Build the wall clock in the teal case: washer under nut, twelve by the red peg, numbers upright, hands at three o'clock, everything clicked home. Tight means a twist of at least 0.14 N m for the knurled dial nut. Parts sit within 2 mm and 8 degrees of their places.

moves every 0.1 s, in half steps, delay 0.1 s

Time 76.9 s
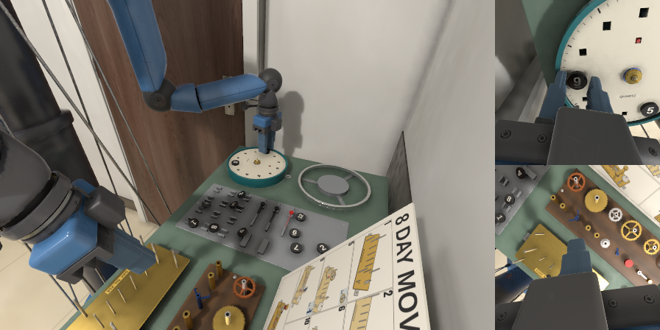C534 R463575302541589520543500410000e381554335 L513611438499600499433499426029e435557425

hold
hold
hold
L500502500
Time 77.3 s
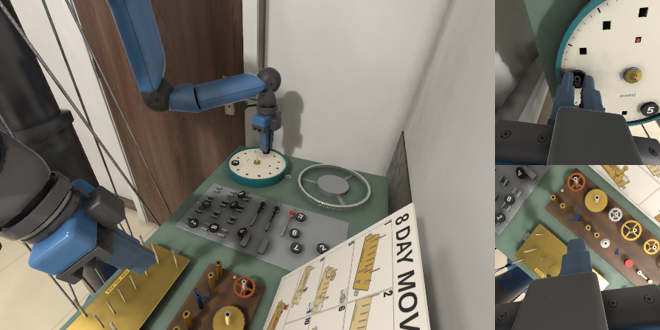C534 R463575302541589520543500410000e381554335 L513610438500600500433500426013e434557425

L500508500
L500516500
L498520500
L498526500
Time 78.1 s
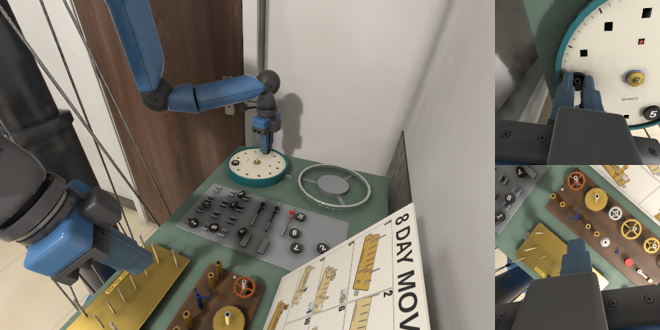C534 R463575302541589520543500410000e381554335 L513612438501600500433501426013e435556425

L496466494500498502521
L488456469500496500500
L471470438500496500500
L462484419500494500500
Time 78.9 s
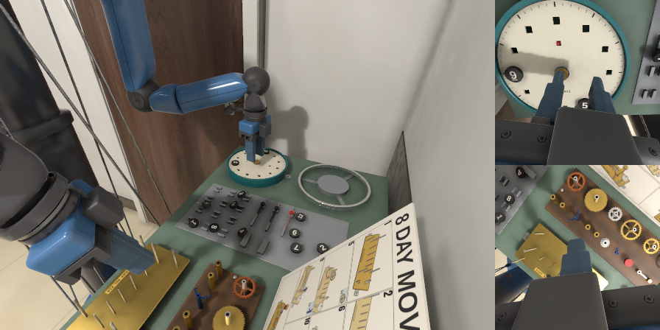C534 R463575302541589520543500410000e381554335 L502604413500600501438501422034e425557425

L461500409498492500500
L459500409498492500500
L459500409498494500500
L461500407498494500500
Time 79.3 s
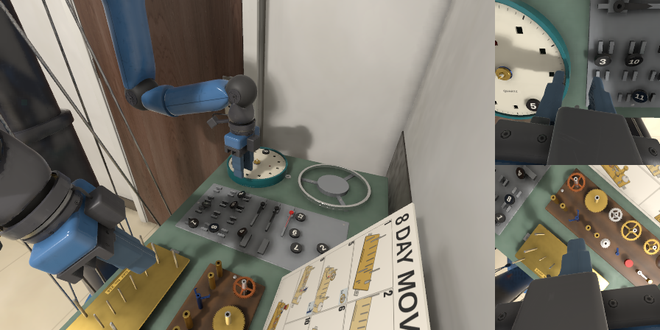C534 R463575302541589520543500410000e381554335 L493605393500600501442501418034e422556428

L461500407498494500500
L461500409498494500500
L461500409498492502500
L461504409498492502500
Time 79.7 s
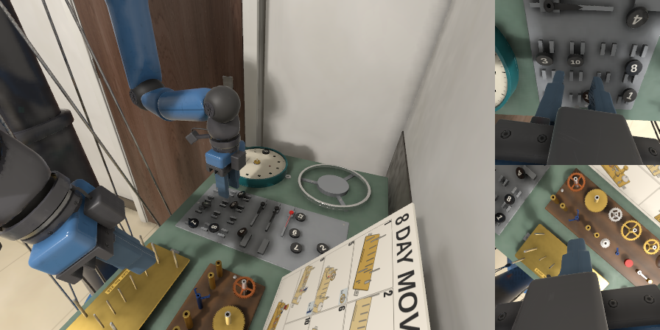C534 R463575302541589520543500410000e381554335 L484605373500600501446501416034e426557428

L464510412498494500500
L471520434498496500500
L483526457
L492518478500498500500
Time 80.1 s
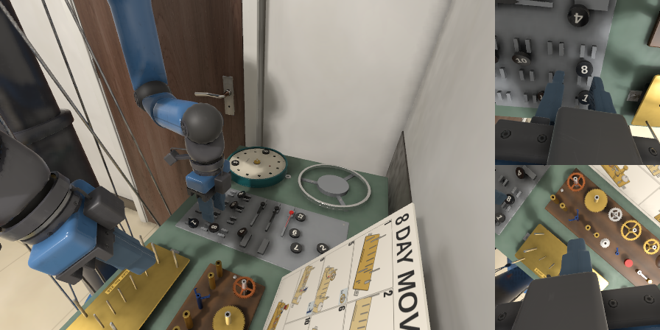C534 R463575302541589520543500410000e381554335 L477608356500600500450500413034e432557422

L498506494
hold
hold
L502514502
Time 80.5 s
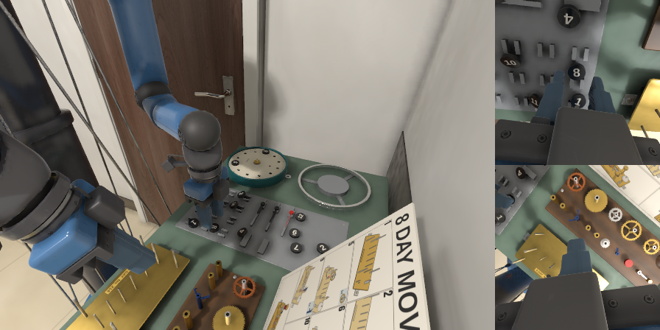C534 R463575302541589520543500410000e381554335 L476610355500600501451501413034e432557421

L502528502
L500528500
L500522500498500500500
L500514500
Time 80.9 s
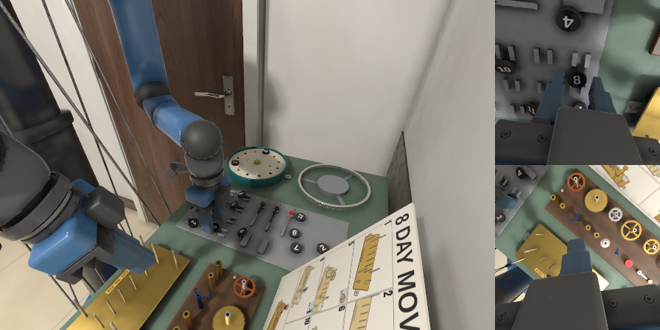C534 R463575302541589520543500410000e381554335 L476615355500600500450500413034e432557421

L500508500
L500504500
hold
hold
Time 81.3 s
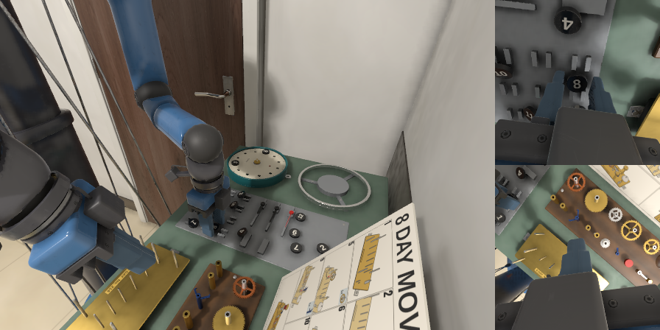C534 R463575302541589520543500410000e381554335 L477617355500600500451500413034e432557421

L500500500500500500466
hold
hold
L500498500
hold
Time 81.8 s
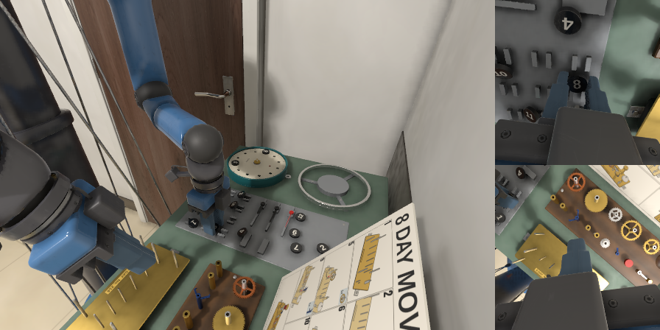C534 R463575302541589520543500410000e381554335 L477617355500600500451500413024e432557421

hold
hold
L500480500
L500460504
L506448522500502500500
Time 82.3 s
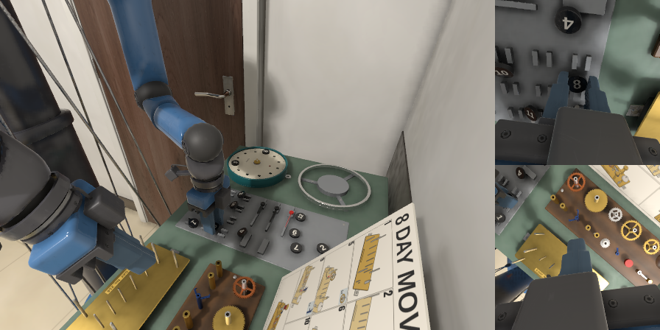C534 R463575302541589520543500410000e381554335 L477615355500600500451500413024e432557421

L513446545500504500500
L523462569500506500500
L528484586502506500500
L531494594502506500500
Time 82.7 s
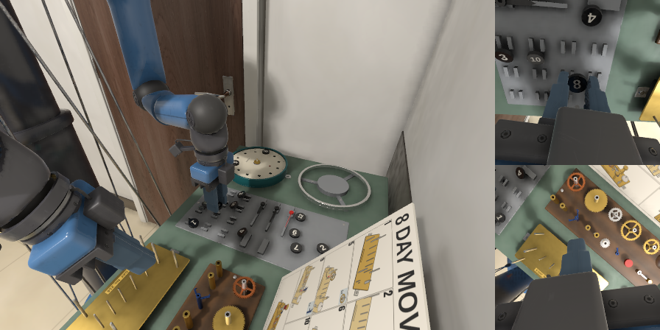C534 R463575302541589520543500410000e381554335 L480604364500600499448499415024e429557426

L531498596502508500500
L529502596502508500500
L529502596500506498500
L531502596500506498500
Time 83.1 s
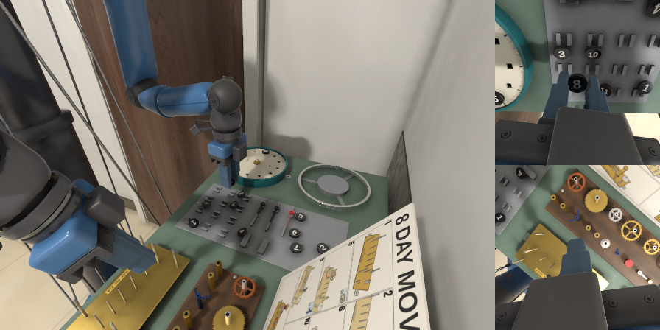C534 R463575302541589520543500410000e381554335 L486604385499600499443499418024e422556430

L533500594502508498500
L531502596502508500500
L531502596502508500500
L533500596502508498500
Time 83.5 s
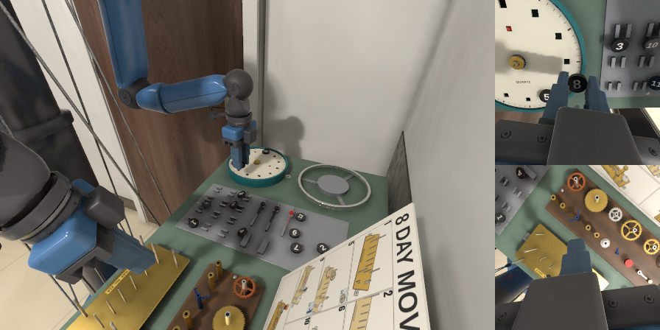C534 R463575302541589520543500410000e381554335 L493604406500600498439499421024e417556428

L533500596502506498500
L531502596502506500500
L529502592502508500500
L524506577502506500500
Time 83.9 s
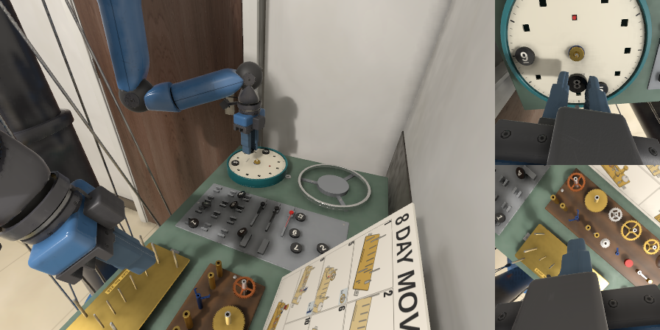C534 R463575302541589520543500410000e381554335 L500604427500600498435499424024e421556424

L518508555502504500500
L512504529
hold
L500500502
